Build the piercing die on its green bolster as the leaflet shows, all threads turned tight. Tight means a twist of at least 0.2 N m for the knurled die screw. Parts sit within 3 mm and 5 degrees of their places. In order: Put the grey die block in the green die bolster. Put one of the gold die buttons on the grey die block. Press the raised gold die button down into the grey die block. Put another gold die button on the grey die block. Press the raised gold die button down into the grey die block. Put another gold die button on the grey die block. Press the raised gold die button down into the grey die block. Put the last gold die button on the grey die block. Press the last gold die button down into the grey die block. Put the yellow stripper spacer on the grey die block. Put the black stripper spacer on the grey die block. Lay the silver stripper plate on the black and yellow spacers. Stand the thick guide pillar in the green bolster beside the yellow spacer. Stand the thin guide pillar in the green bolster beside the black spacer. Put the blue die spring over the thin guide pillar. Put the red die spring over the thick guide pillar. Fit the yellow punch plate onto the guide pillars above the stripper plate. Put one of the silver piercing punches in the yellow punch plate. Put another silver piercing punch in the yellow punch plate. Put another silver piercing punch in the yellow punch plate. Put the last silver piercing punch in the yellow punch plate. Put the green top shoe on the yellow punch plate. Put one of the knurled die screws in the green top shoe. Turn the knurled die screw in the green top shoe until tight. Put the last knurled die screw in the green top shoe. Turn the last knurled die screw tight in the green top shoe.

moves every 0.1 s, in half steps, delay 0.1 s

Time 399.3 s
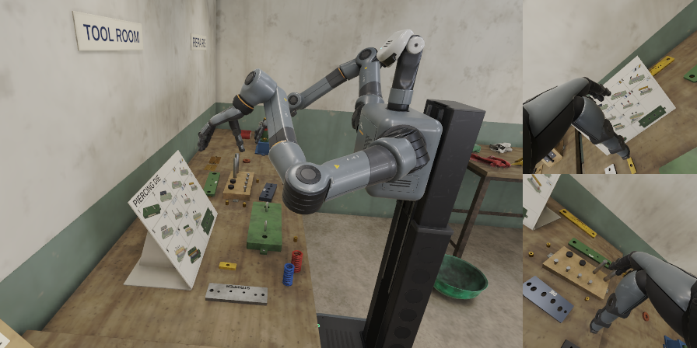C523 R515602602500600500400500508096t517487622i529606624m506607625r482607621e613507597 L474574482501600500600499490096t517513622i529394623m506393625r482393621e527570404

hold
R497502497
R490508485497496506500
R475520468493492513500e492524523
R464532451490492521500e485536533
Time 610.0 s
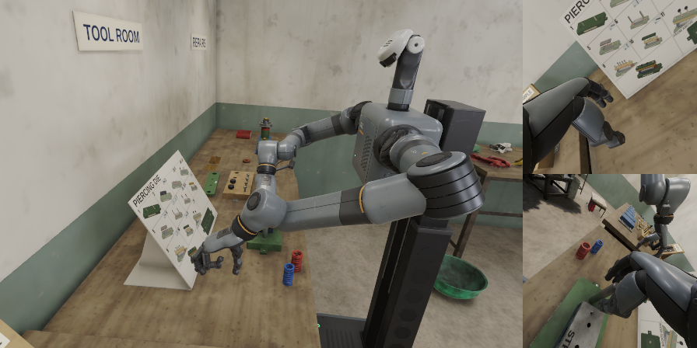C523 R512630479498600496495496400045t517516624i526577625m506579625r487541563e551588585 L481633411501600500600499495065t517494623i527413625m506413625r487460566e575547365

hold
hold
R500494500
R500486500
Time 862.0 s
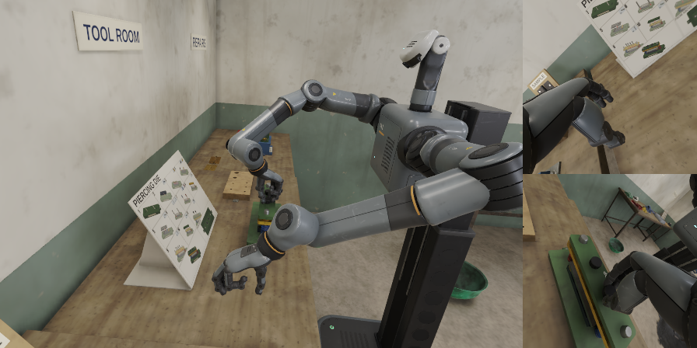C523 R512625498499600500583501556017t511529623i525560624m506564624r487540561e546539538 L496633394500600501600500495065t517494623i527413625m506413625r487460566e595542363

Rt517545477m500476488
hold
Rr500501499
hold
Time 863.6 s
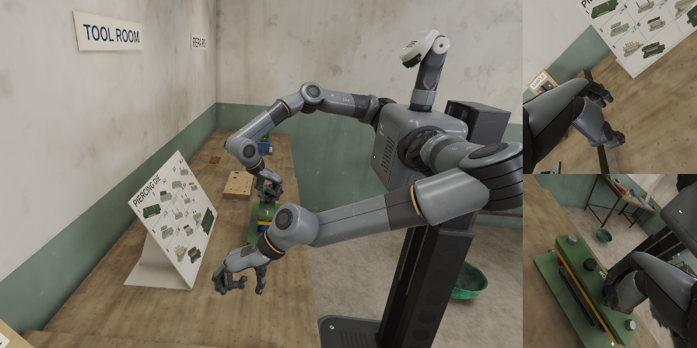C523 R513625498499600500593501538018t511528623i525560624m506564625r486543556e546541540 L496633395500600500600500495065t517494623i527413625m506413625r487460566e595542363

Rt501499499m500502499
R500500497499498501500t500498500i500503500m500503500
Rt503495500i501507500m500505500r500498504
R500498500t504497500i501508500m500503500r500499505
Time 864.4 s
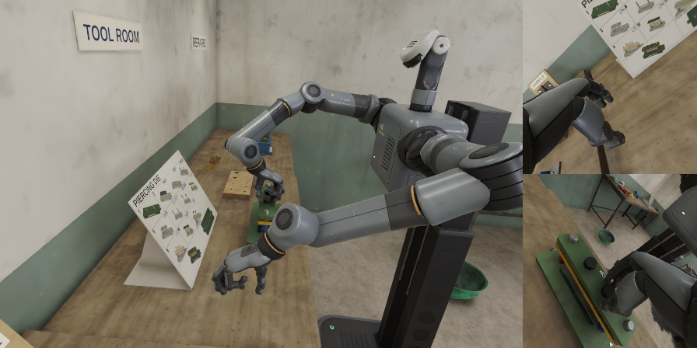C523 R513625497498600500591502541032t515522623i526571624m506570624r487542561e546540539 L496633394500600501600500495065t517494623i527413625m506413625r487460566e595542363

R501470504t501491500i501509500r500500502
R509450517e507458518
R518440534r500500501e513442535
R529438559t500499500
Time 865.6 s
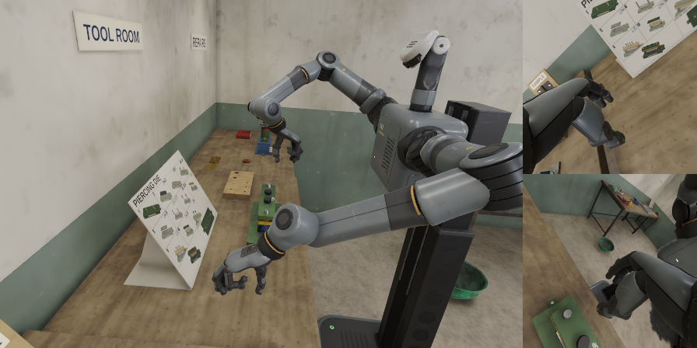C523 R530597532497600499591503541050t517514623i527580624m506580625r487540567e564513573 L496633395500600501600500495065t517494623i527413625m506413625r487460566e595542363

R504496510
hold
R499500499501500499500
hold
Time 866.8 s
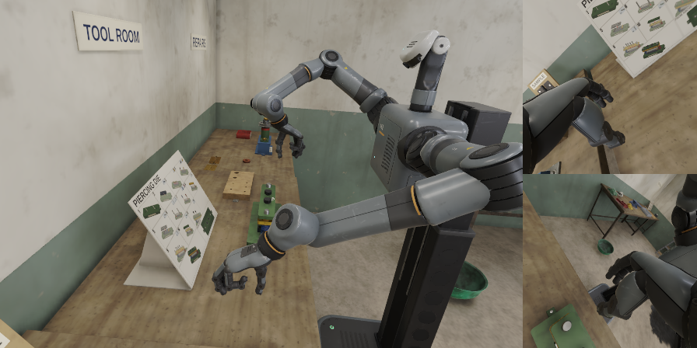C523 R531595536498600500591502541050t517514623i527580624m506580625r487540567e567512576 L496633394500600501600500495065t517494623i527413625m506413625r487460566e595542363

hold
hold
hold
hold
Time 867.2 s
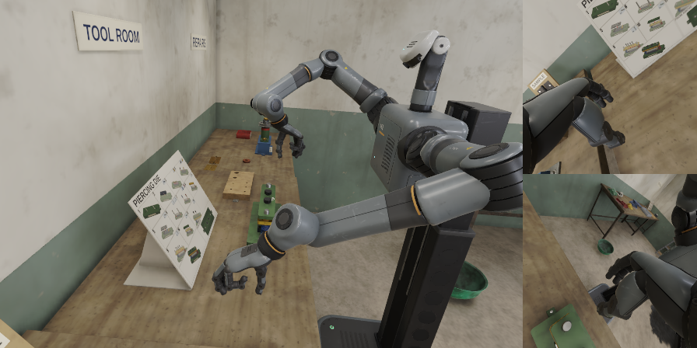C523 R531595536498600500591502541050t517514623i527580624m506580625r487540567e567512576 L496633394500600501600500495065t517494623i527413625m506413625r487460566e595542363

done
